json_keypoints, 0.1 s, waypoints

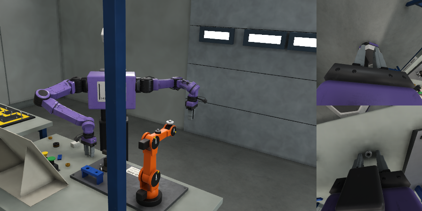R 375 -139 14, -1 0 -100, 64 77 0, 40. L 246 550 215, 0 -1 -100, 82 -57 1, 26. Base. Camera 2165 109 925, -95 10 -31, 10 99 3
{"right": {"points": [375.8, -138.8, 134.2, 355.9, -161.4, 14.3, 394.2, -115.8, 14.1]}, "left": {"points": [245.8, 550.8, 334.9, 264.8, 537.0, 215.0, 227.5, 563.1, 214.8]}, "base": [0.0, 0.0, 0.000]}

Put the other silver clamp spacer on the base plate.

{"right": {"points": [374.9, -138.9, 134.5, 368.7, -146.4, 14.5, 381.5, -131.1, 14.5]}, "left": {"points": [245.8, 550.7, 334.9, 264.5, 537.0, 215.0, 227.3, 563.2, 214.8]}, "base": [-0.3, 0.0, 0.001]}
